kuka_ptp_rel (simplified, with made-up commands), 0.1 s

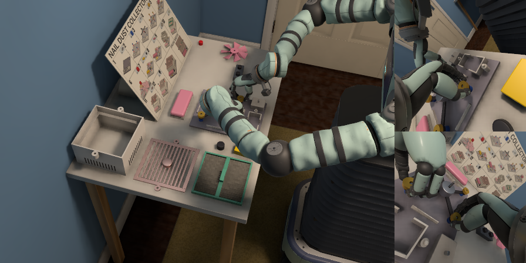R joints 63 34 -68 103 58 -104 120, 509 -54 46, -1 1 -100, 99 -12 -1, 18, tips 12 24 105, 20 53 106, 5 55 105. L joints 69 36 -66 71 129 -79 -52, 508 57 44, 0 0 -100, 36 93 0, 17, tips 14 -24 104, 20 -53 105, 5 -55 105. Torso joints 221. Base. Camera 368 988 1166, 17 -60 -78, -96 -28 1

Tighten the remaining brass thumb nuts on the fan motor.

R: PTP_REL {A1 0.22, A2 3.23, A3 -0.87, A4 1.32, A5 -2.69, A6 10.58, A7 -12.35}
R: GRIP(18.9)
R: SET_thumb({thumb_x 0.7, thumb_y -0.9, thumb_z 1.2})
R: SET_index({index_x 0.2, index_y 0.9, index_z 0.0})
R: SET_middle({middle_x 0.0, middle_y 1.0, middle_z 0.0})
L: PTP_REL {A1 -1.13, A2 3.31, A3 -1.02, A4 6.45, A5 -7.66, A6 9.70, A7 10.55}
L: GRIP(18.5)
